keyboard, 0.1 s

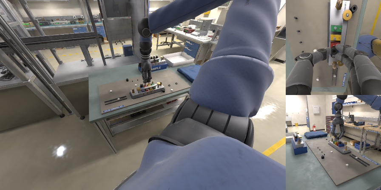R 18 456 646, 0 100 0, 37 0 -93, 10, tips 0 -18 176, 15 16 178, -15 14 178. Base. Head -48 44. Camera 586, 0 70 72, 100 0 0

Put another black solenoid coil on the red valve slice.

> f3 x10
